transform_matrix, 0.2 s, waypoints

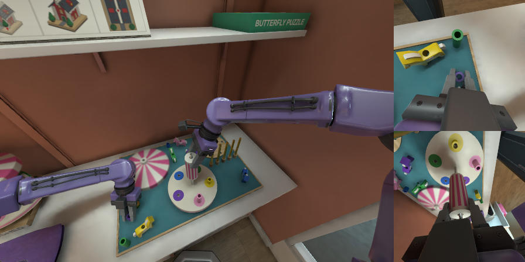R 424 24 1021, -13 40 -91, -95 -31 0, 44. L 289 278 814, -47 0 -88, 0 100 0, 21. Base. Camera 133 1 1427, 74 2 -67, 2 -100 0
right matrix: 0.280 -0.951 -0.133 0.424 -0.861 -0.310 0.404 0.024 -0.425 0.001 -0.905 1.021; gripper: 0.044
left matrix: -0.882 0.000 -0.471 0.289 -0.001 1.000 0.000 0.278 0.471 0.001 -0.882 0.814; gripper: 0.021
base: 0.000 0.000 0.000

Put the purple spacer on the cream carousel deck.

right matrix: 0.280 -0.951 -0.132 0.424 -0.861 -0.310 0.404 0.025 -0.425 0.001 -0.905 0.976; gripper: 0.042
left matrix: -0.883 0.000 -0.469 0.289 -0.001 1.000 0.001 0.278 0.469 0.001 -0.883 0.813; gripper: 0.013
